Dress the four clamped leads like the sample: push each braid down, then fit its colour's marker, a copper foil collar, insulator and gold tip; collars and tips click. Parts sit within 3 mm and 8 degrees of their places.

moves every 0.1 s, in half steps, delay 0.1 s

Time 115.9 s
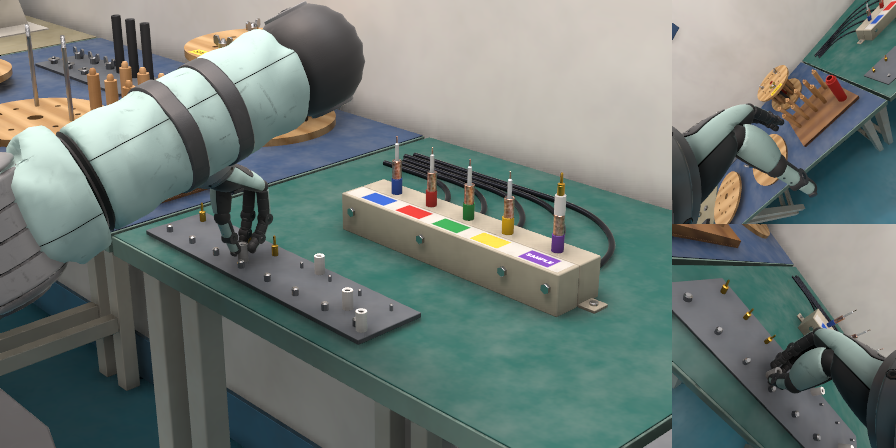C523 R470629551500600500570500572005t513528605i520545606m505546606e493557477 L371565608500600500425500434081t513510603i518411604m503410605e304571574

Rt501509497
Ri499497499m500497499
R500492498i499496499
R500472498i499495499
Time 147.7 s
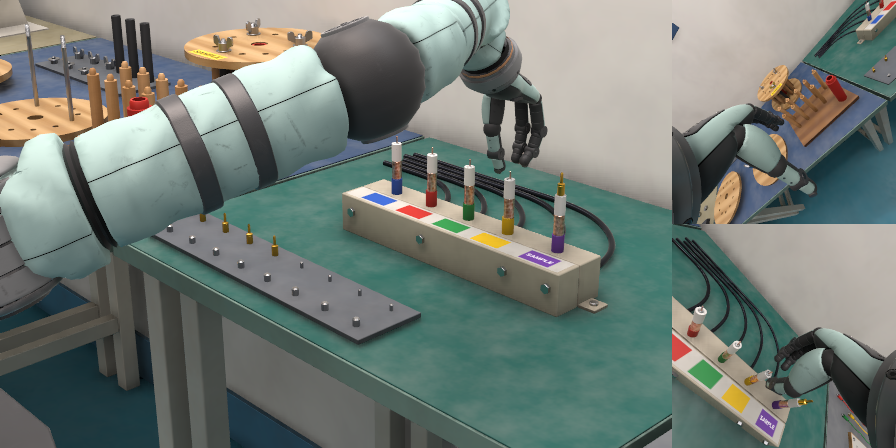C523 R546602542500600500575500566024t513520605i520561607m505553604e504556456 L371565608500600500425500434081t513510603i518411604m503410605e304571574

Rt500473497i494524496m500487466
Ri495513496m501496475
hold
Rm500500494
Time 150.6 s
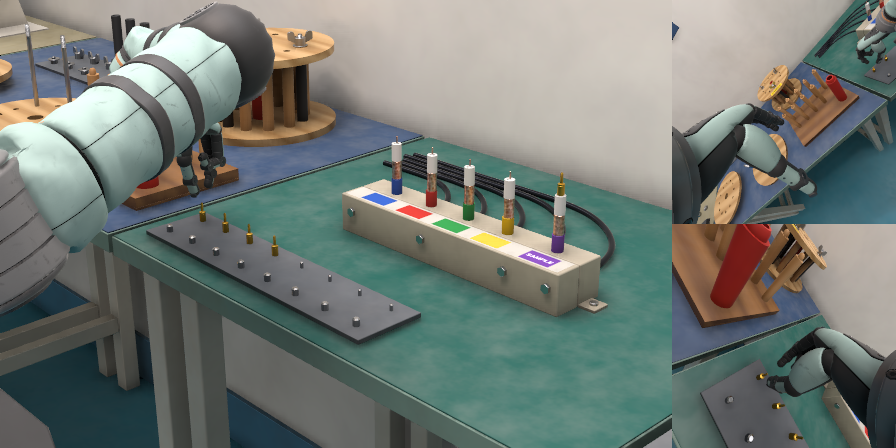C523 R455623583500600499549501587009t513524605i513554605m505537562e473560495 L371565608500600500425500434081t513510603i518411604m503410605e304571574

hold
hold
R500512498t500502500i500498501
R500526498t500504499i500498500
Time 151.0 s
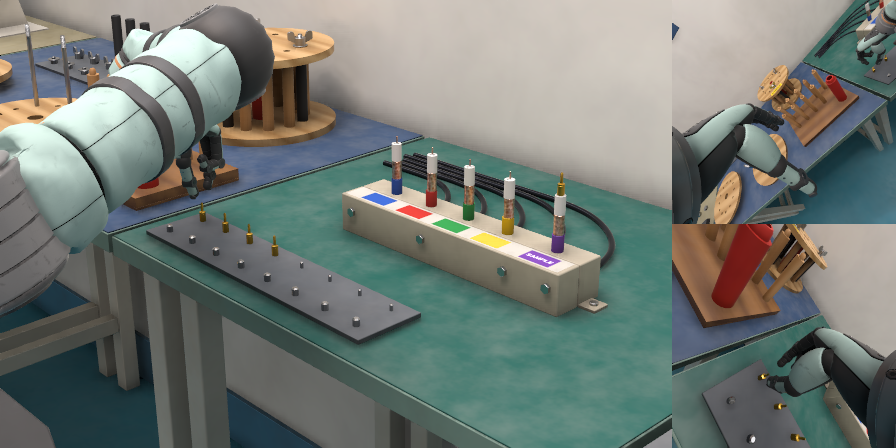C523 R455623583500600500549500587009t513524605i513554605m505537562e473560495 L371565608500600500425500434081t513510603i518411604m503410605e304571574

R500526498t501508498i501494498m500500497
R500520498t500501500i500499500m500500501
R499510496m500500501
R499500496
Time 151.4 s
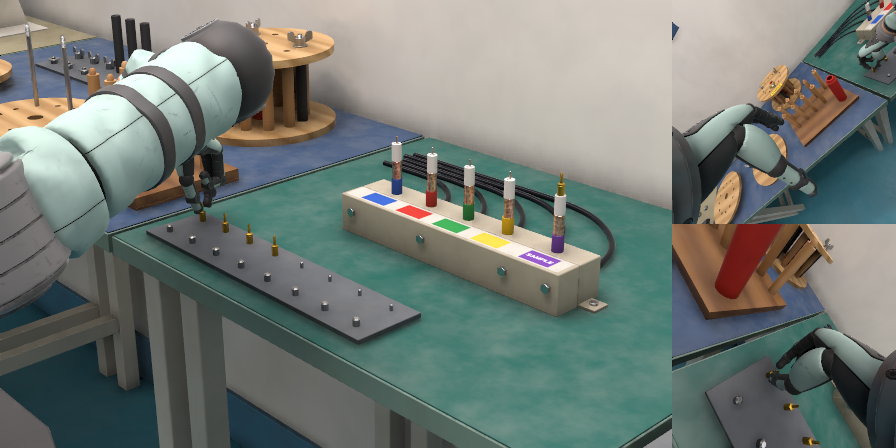C523 R455629583500600500549500587002t513529604i513551605m505536561e473564496 L371565608500600500425500434081t513510603i518411604m503410605e304571574

hold
Rt500499500
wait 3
Rt500505500i500494500
hold
Ri501494500
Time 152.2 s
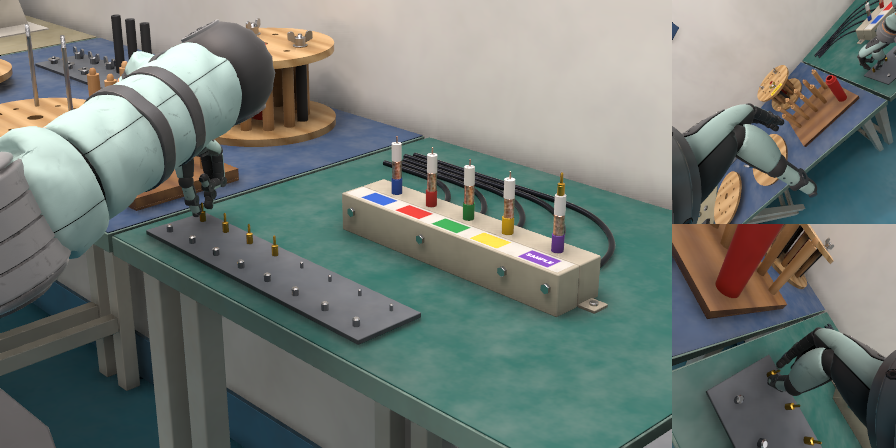C523 R455629583500600500549500587005t513527604i513552606m505536563e473564496 L371565608500600500425500434081t513510603i518411604m503410605e304571574

Rt500504500i501493499
Rt500504500
Rt500504500
Rt500503499m500500499
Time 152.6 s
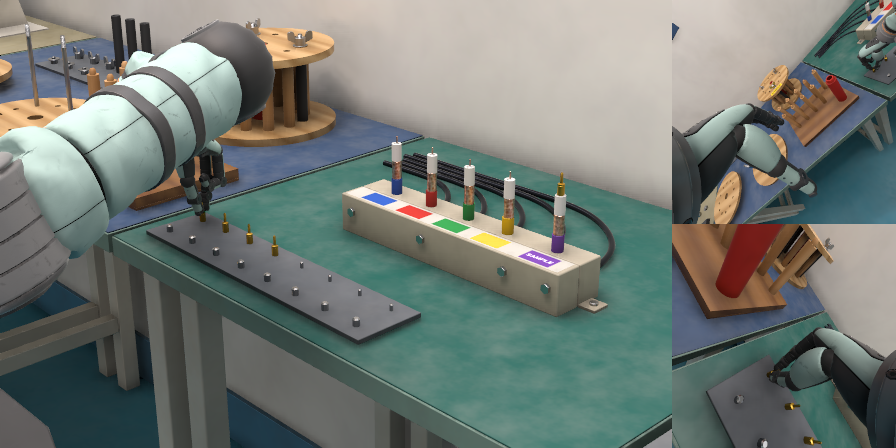C523 R455629583500600500549500587000t513531605i514545606m505536563e473564496 L371565608500600500425500434081t513510603i518411604m503410605e304571574

Rt501504498i501496498m500500498
Rt501505498i501494498m500500497
hold
Rt500505499m500500497
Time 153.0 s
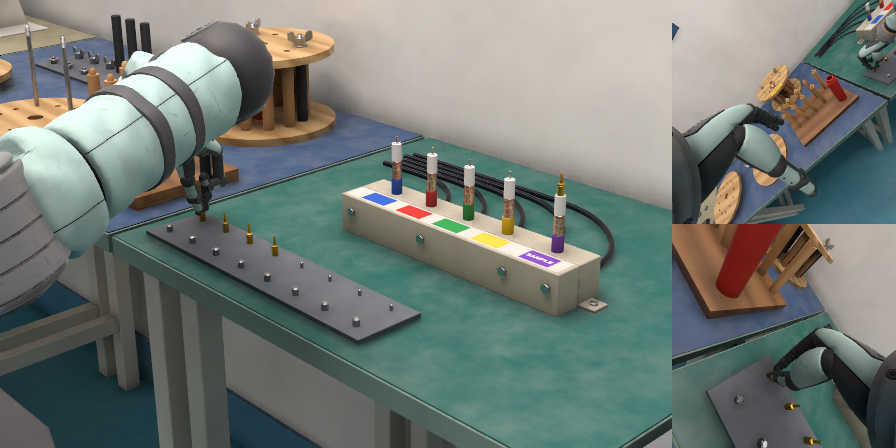C523 R455629583500600500549500587000t513532604i514544605m505537561e473564496 L371565608500600500425500434081t513510603i518411604m503410605e304571574

R498494498
R498490498
R501476496
R503454496500502500500
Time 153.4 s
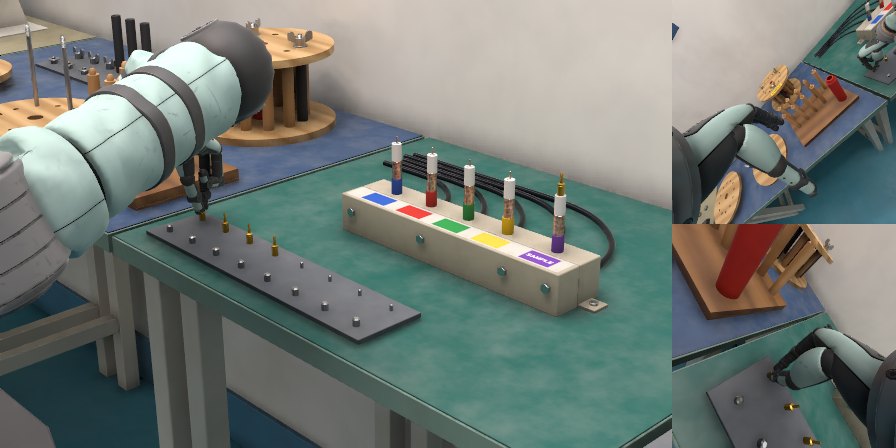C523 R455629583500600500549500587000t512532605i514544605m505537558e473564496 L371565608500600500425500434081t513510603i518411604m503410605e304571574

R511434494500506500500
R527418489500512500500
R546416485500514500500
R565424482500516500500
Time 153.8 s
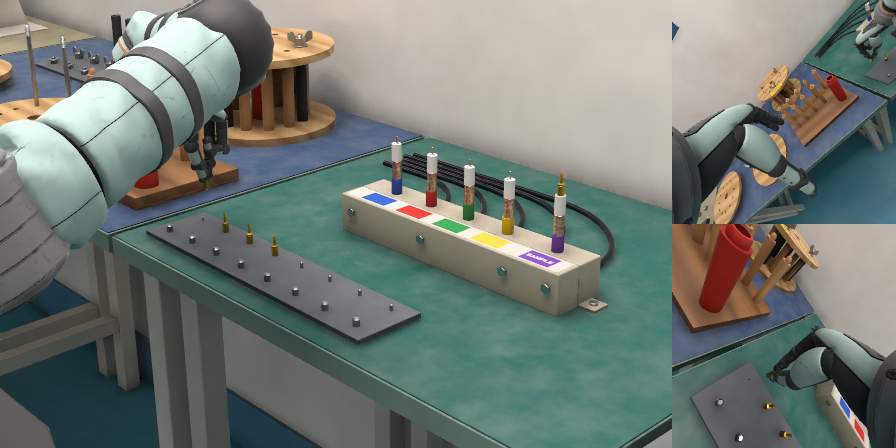C523 R458616583500600500553500585000t512532605i514544605m505537558e473556494 L371565608500600500425500434081t513510603i518411604m503410605e304571574

R580440479500516500500
R590452479500514498500
R594462480500514498500
R596470480500516500500
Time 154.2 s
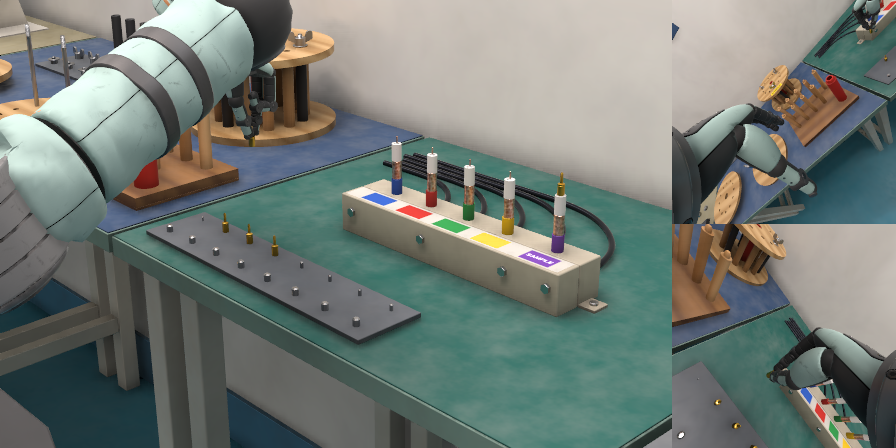C523 R475602579500600500562500578000t512532605i514544605m505537558e479549488 L371565608500600500425500434081t513510603i518411604m503410605e304571574

R599478483500516500500
R599484485500516500500
R600492489500514498500
R597498495500512498500
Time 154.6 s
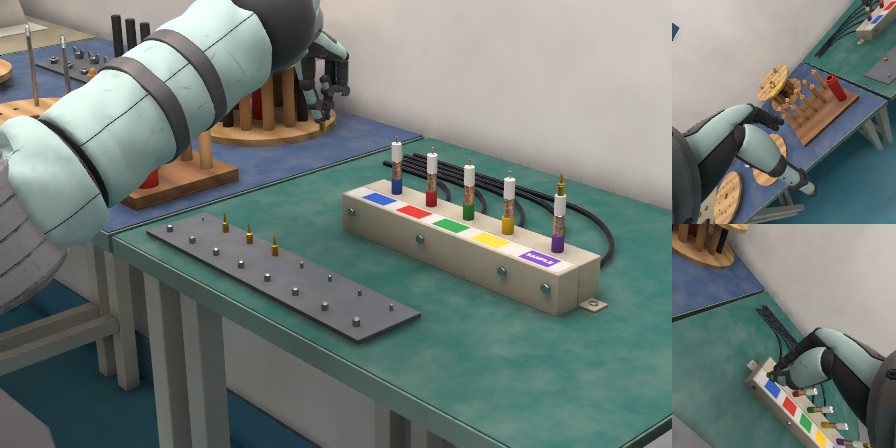C523 R497597576499600500571501570000t512532605i514544605m505537558e483550484 L371565608500600500425500434081t513510603i518411604m503410605e304571574

R582500500500508498500
R558502504
R534502505
hold
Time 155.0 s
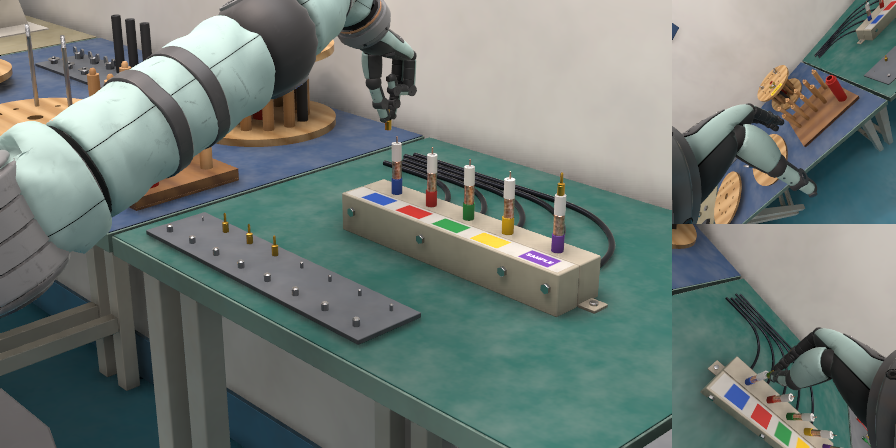C523 R516598576500600500575501566000t512532605i514544605m505537558e482556487 L371565608500600500425500434081t513510603i518411604m503410605e304571574

hold
hold
hold
hold
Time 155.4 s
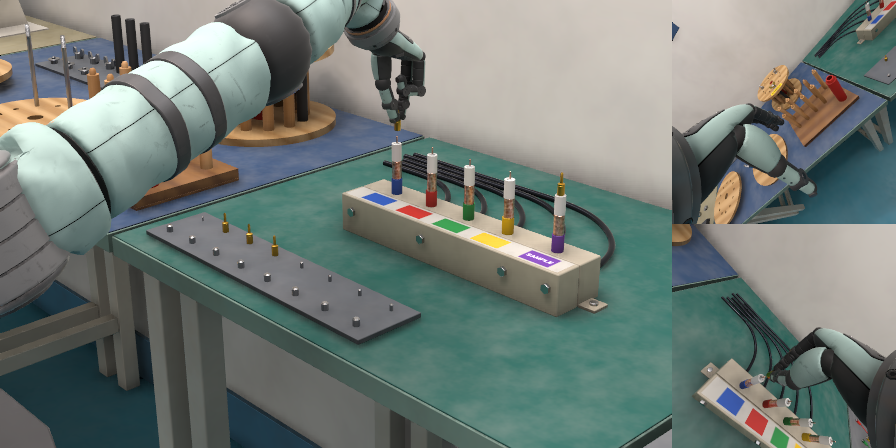C523 R517598577500600500575500566000t512532605i514544605m505537558e482557488 L371565608500600500425500434081t513510603i518411604m503410605e304571574

hold
Rt502505498i501496499m500500499
R497496493
hold
hold
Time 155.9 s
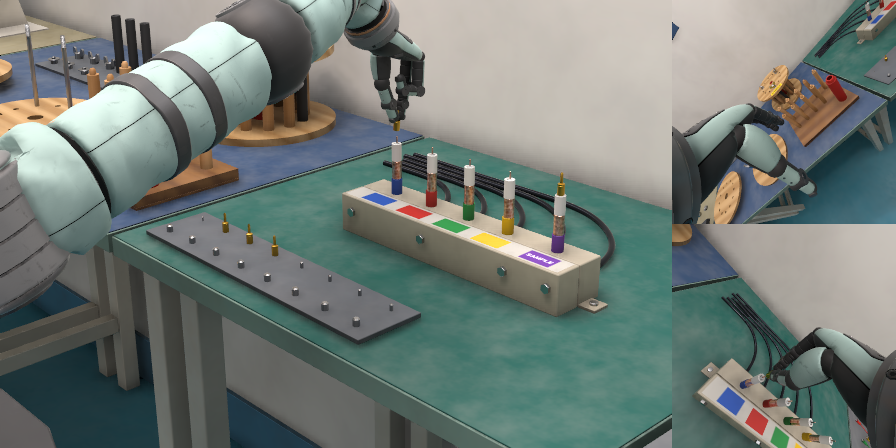C523 R517598577500600500575500566000t513533604i514545606m505537557e482557488 L371565608500600500425500434081t513510603i518411604m503410605e304571574

R499498494
hold
hold
R499500496
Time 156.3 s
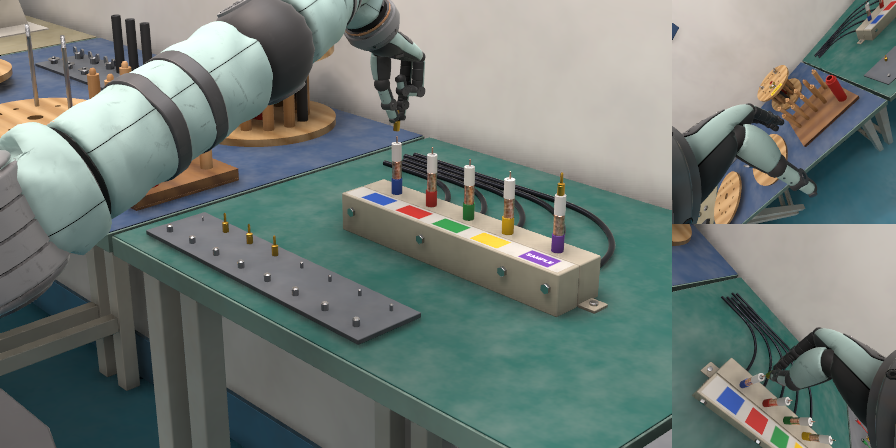C523 R517599577500600500575500566000t514533604i514545606m505537557e482557488 L371565608500600500425500434081t513510603i518411604m503410605e304571574

R498502498
R500502498
R501502496
R499502496
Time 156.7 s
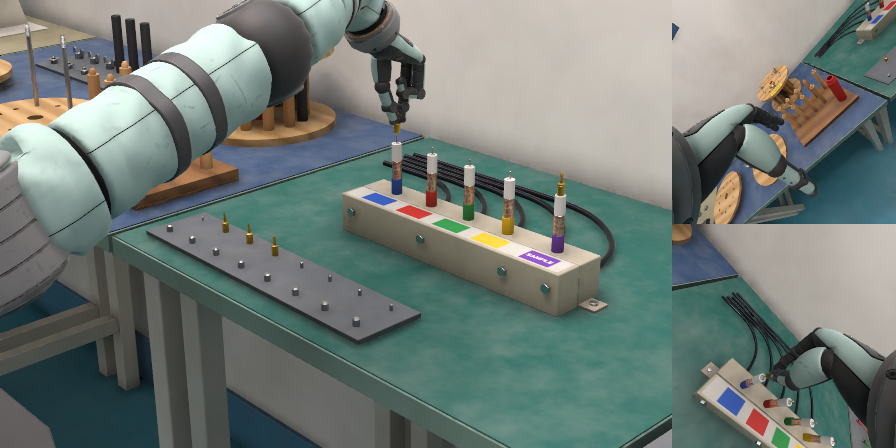C523 R517600577500600500575500566000t514533604i514545606m505537557e482558488 L371565608500600500425500434081t513510603i518411604m503410605e304571574

R499504496
R499504494
R499502494
R499504496
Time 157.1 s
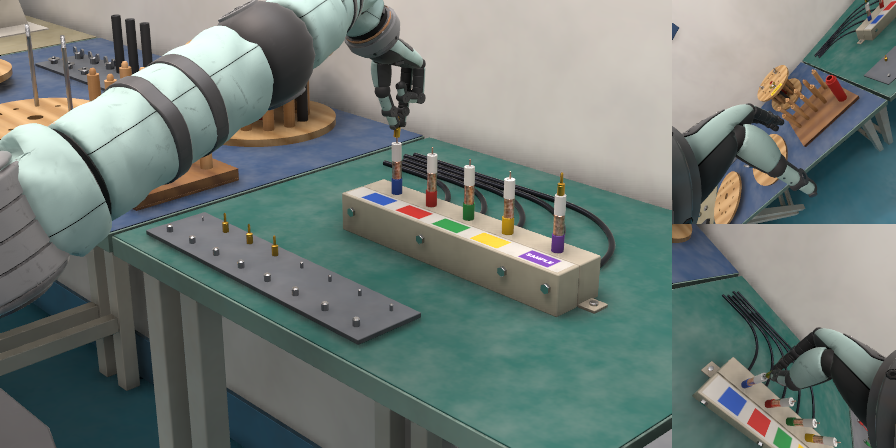C523 R518601577500600500575500566000t514533604i514545606m505537557e482558488 L371565608500600500425500434081t513510603i518411604m503410605e304571574

R497506495
R497506493
R499508494
R499510496
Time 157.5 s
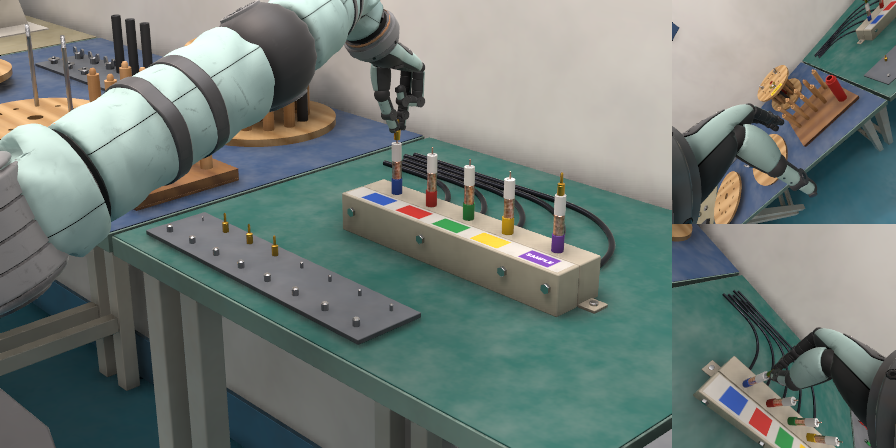C523 R517602577501600500575500566000t514533604i514545606m505537557e483558488 L371565608500600500425500434081t513510603i518411604m503410605e304571574

R498512498
R499512496
R499512496
hold
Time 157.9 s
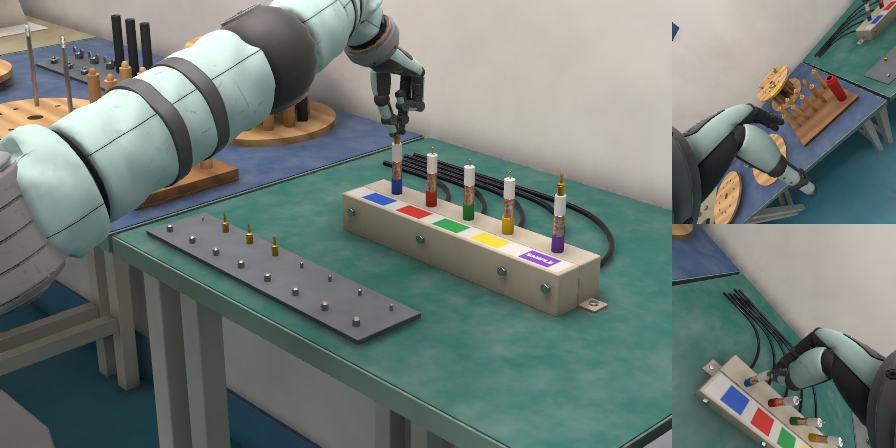C523 R517603577501600500575499566000t514533604i514545606m505537557e483559488 L370565608500600500425500434081t513510603i518411604m503410605e304571574

Rt500503499i500494498
hold
hold
R499506496t500503500i501496499
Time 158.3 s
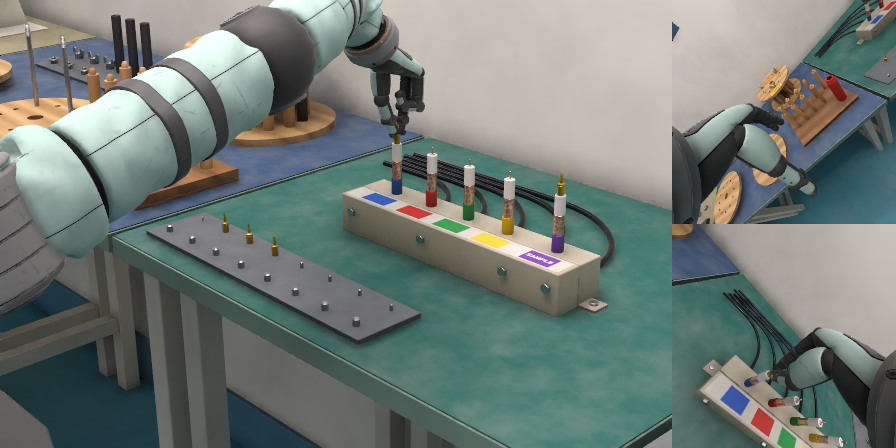C523 R517603577501600500575499566000t513533604i514545606m505537557e483559488 L370565608500600500425500434081t513510603i518411604m503410605e304571574

R499502496t500501500i500499500
R501500496t500499500i500501500
R499494496i500501500
R499478496t500498500i499503500
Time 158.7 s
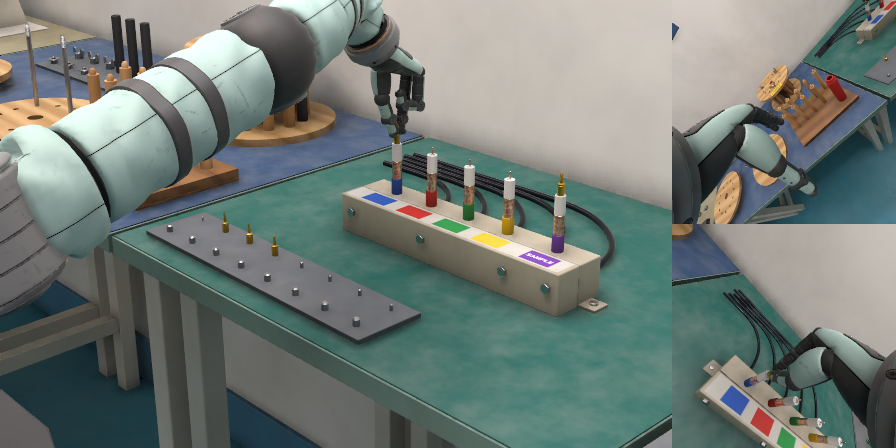C523 R517603577500600500575500566000t513532604i514545606m505537557e483559488 L371565608500600500425500434081t513510603i518411604m503410605e304571574

R495464495t500498500i499504500
R477466493t501494500i499510500m500500501
R457476491t500493500i499512499m500500503
R433490491t500495500i499509499m500500504
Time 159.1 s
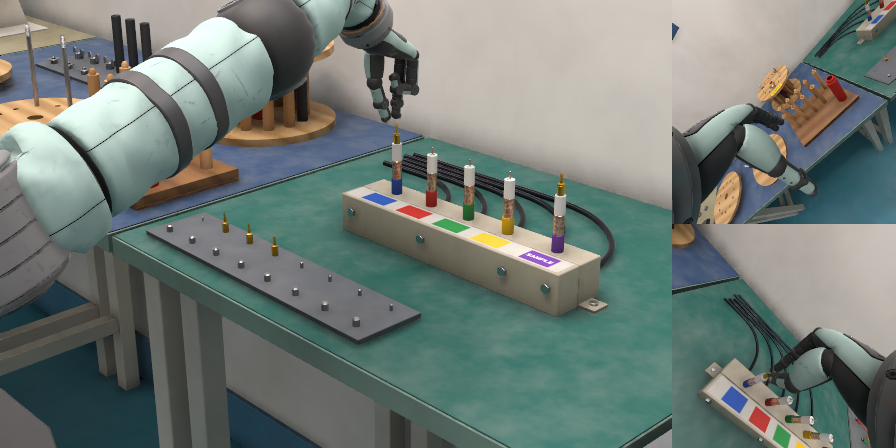C523 R514597577500600500575500566002t513528604i513548606m505537558e482556487 L371565608500600500425500434081t513510603i518411604m503410605e304571574

R412502491m500500502e502482490
R404514491m500500502
R404520491m500500502
R406528489
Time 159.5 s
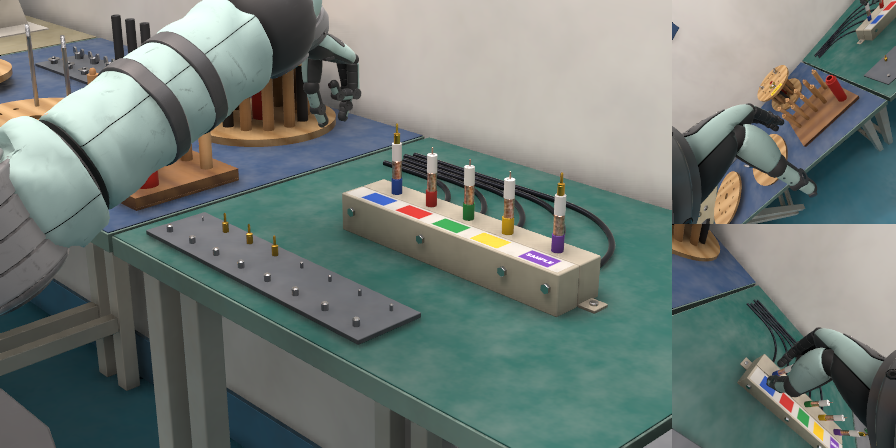C523 R495599575501600500575499566009t513524604i513555605m505536561e483550484 L371565608500600500425500434081t513510603i518411604m503410605e304571574

R410534490500500502500
R414540491
R418550492
R430558492i500499500
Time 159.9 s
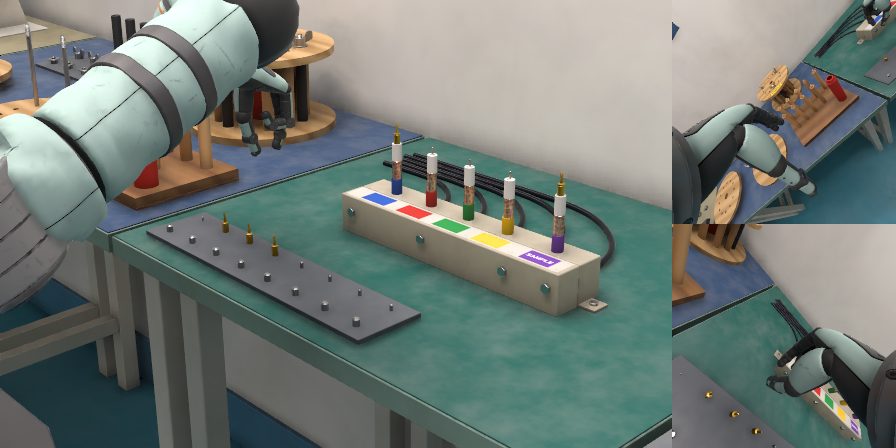C523 R475608574500600500575500566009t513524604i513555605m505536562e479549487 L371565608500600500425500434081t513510603i518411604m503410605e304571574

R442562493
R460554494
R478538496
R493520496
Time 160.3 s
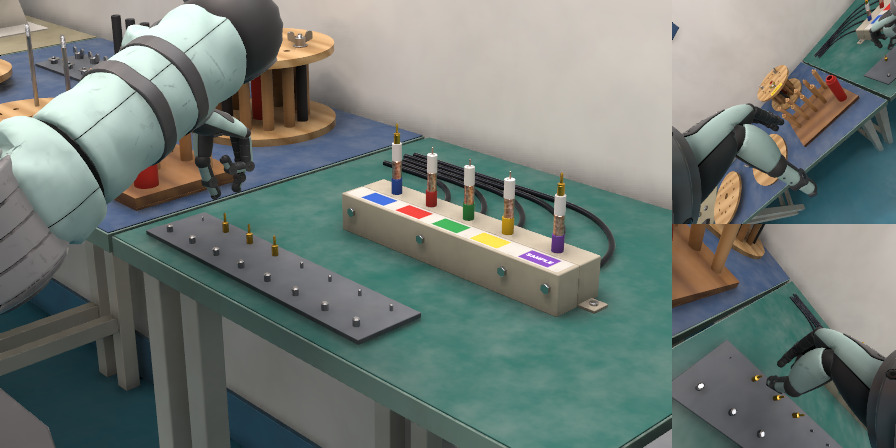C523 R464621573500600500575500566009t513524604i513554605m505536562e476553492 L371565608500600500425500434081t513510603i518411604m503410605e304571574

R498504498
hold
hold
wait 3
R502496498
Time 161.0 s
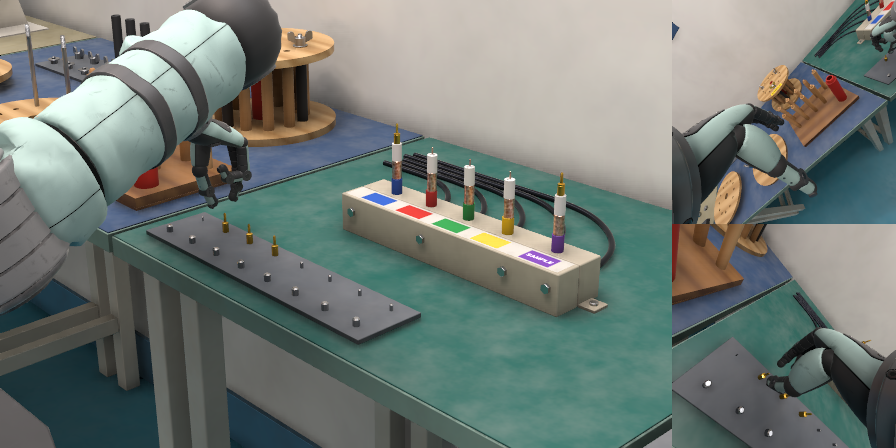C523 R463623573500600500575500566009t513524604i513554605m505536562e475555492 L371565608500600500425500434081t513510603i518411604m503410605e304571574

hold
hold
hold
R500512498t499501500i500498500
R502528498t500504499i501496499m500500498
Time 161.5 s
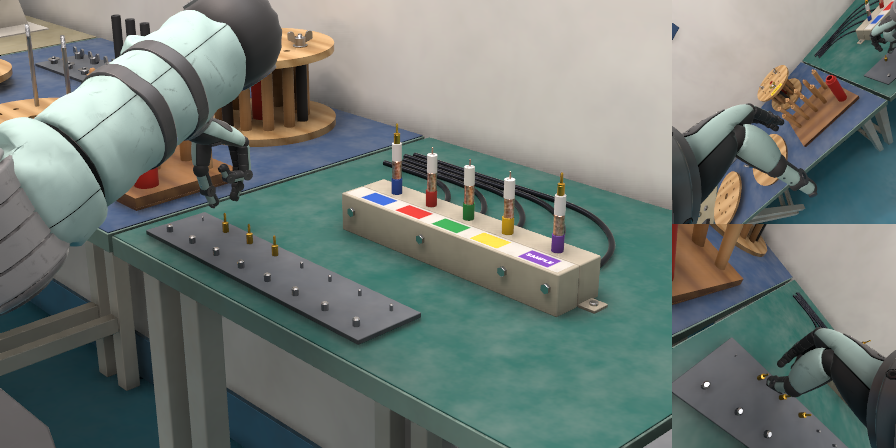C523 R463623574500600500575500566009t513524604i513554605m505536562e475555492 L371565608500600500425500434081t513510603i518411604m503410605e304571574

R502528498t500501500i500499500m500501500
R500520498t500504499i500496499m500500499
R499510496t500500501i500501501m500500501
Rt500502500i500498500
